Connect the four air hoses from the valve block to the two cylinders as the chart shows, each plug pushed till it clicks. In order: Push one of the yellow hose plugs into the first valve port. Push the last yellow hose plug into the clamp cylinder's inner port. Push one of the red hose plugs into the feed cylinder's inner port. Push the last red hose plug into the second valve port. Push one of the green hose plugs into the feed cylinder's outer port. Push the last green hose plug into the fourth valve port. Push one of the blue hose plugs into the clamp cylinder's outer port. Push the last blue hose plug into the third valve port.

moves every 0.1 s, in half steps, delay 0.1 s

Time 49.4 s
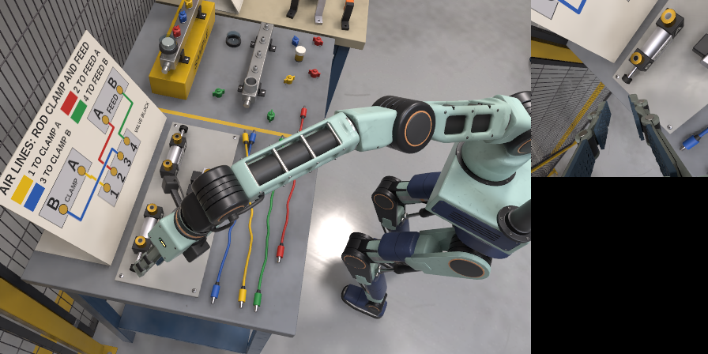C559 R469701314454588489566542562032e577643365

R576524474457554469500
R593522503458542465500
R605524527461530462500
R608520545463518463500e503462644
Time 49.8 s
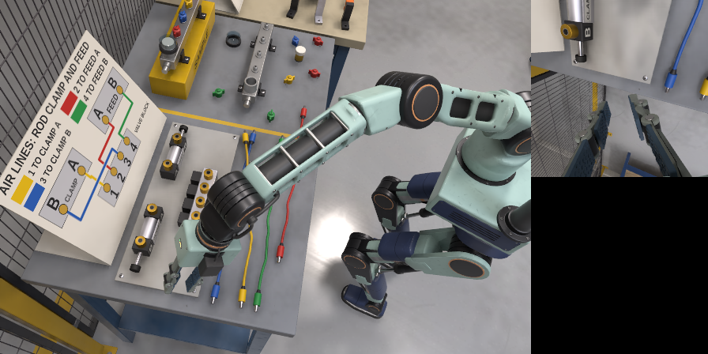C559 R486706308468592477592536517032e578633376

R606516552464508465500e502494656
R592514549469504469500e503518638
R577518536475504470500e503534609
R547524511482508474500e492544560
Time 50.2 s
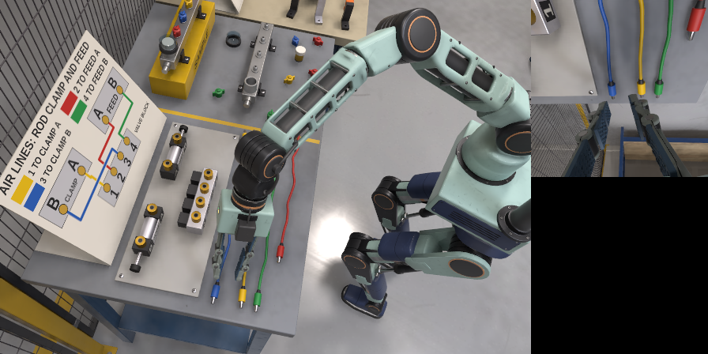C559 R508710318487589456599514501032e580629407

R517530492491510481500e485544517
R503522488e488528499
R499508498499500496500e496510499
R499498502
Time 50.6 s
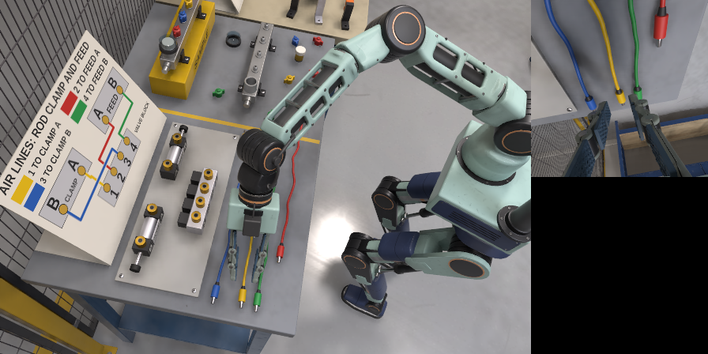C559 R514715318497586449600501494032e578636414

hold
R501502498
R501516488
R500532477502502501500
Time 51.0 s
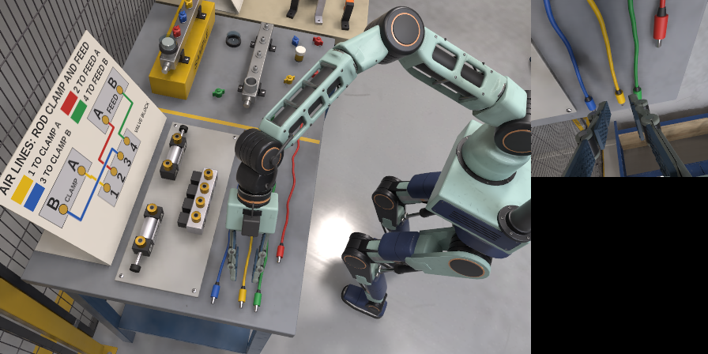C559 R514715318497586449600500494032e578636414

R499536475
R500532479
R500530484
R500526485500500500474
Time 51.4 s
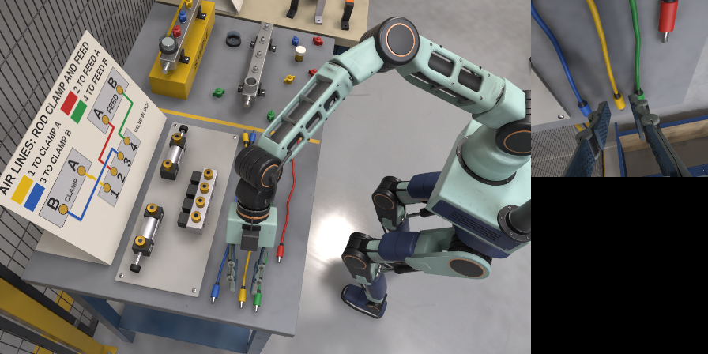C559 R514722313497586450600500494032e575640409

R499514489
hold
R500500500
hold
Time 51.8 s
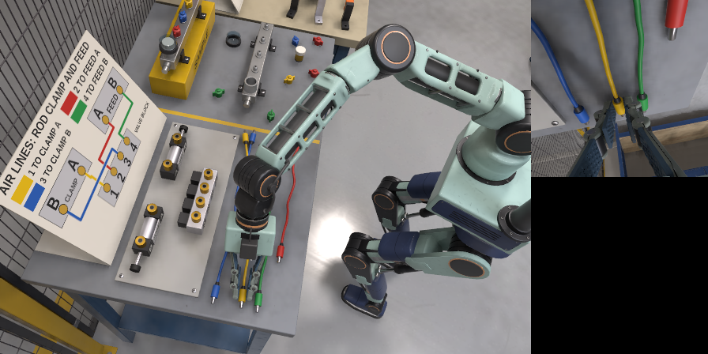C559 R514726311497586450600500494015e574642407

hold
hold
hold
R497468503512498516500
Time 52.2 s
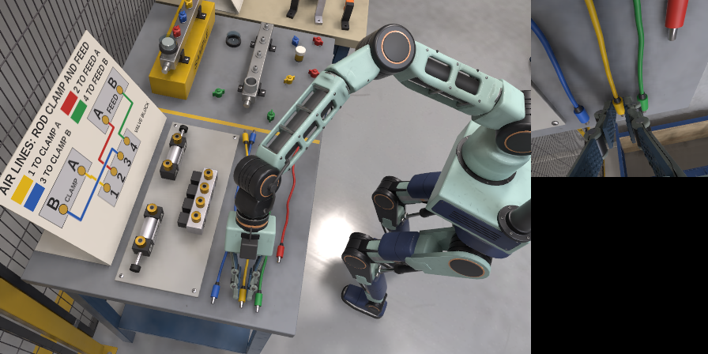C559 R514726311497586450600500494014e574642408

R493438510526492534500
R483426533538482548500
R466432553544472552500
R458440561548466551500
